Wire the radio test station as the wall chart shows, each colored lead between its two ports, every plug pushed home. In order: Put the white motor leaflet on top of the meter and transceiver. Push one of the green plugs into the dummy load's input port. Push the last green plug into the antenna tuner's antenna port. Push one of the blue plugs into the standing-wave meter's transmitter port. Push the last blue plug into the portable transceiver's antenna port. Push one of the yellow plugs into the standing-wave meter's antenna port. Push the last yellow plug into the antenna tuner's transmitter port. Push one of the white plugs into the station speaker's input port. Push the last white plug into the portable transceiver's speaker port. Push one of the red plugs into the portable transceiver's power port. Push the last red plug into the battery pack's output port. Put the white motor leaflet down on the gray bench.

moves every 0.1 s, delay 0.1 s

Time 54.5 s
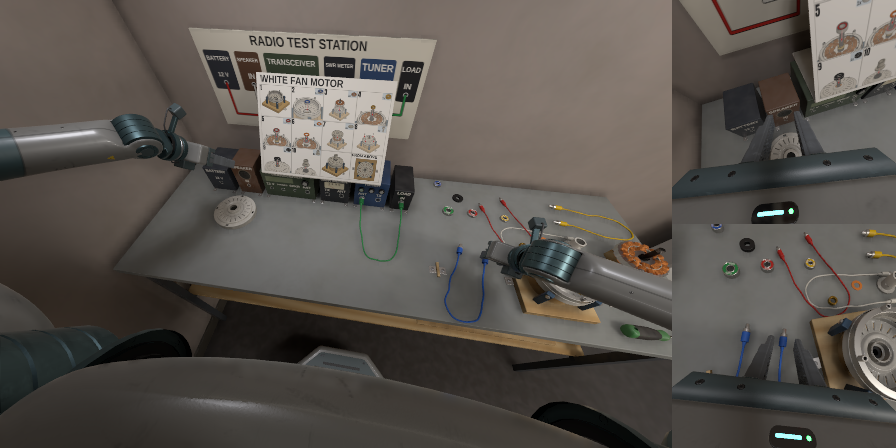C554 R619659332524585546589500454037e660579243 L409619399522575563595500467037e343545292

R500517501
hold
hold
hold
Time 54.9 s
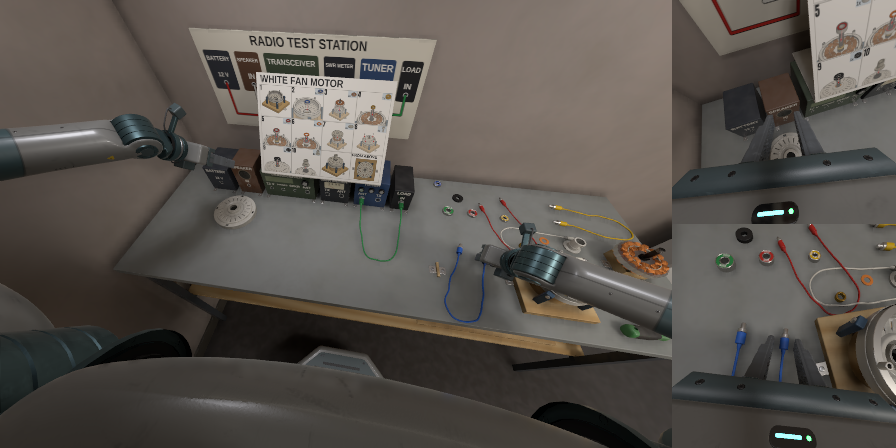C554 R619665333524585547589500454037e659581243 L409619399522575563595500467037e343545292

hold
R501499499500500500463
hold
hold
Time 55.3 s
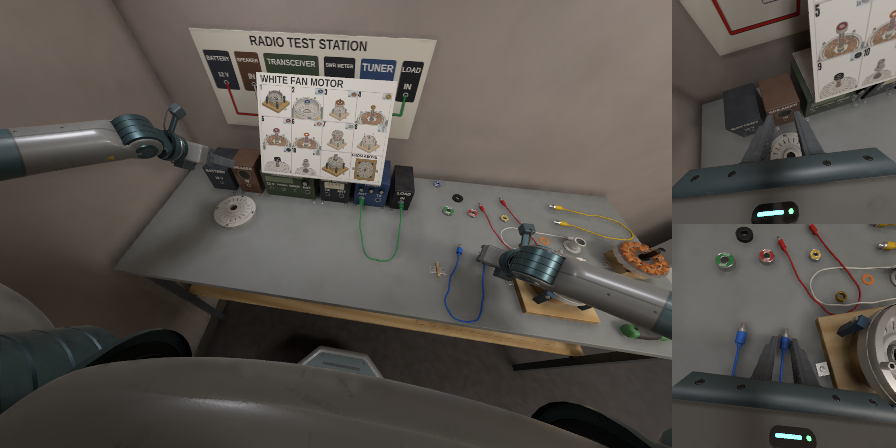C554 R619665333524585547589500454015e659581243 L409619399522575563595500467037e343545292

R500499499
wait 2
R500487499501500499500
R499473501503500499500
R498453504505499498500
